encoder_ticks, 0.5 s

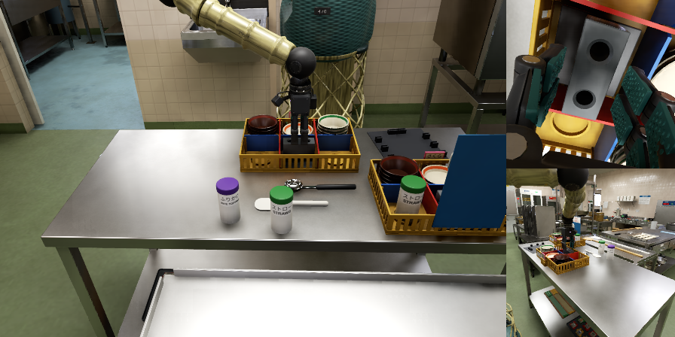R joints 95 29 67 105 -91 -68 -24, 690 -19 103, 0 0 -100, -99 -16 0, 56. Torso joints 756. Base. Camera 1756 103 697, -80 -21 -56, -22 97 -4
3129,2375,2805,3239,1014,1270,1778,56,756,0,0,2048

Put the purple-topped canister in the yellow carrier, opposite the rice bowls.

3149,2404,2819,3210,999,1278,1914,72,756,0,0,2048
